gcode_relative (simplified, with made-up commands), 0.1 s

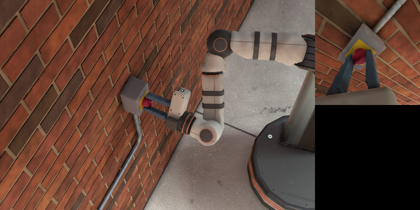R 304 -609 1021, -17 -99 0, 53 -9 -84, 34. Camera 907 -303 2280, -43 -20 -88, -30 95 -6

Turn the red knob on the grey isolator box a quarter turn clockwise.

G91 G1 X1.2 Y0.0 Z1.1 A-0.7 B-4.3 C0.1 S0.0
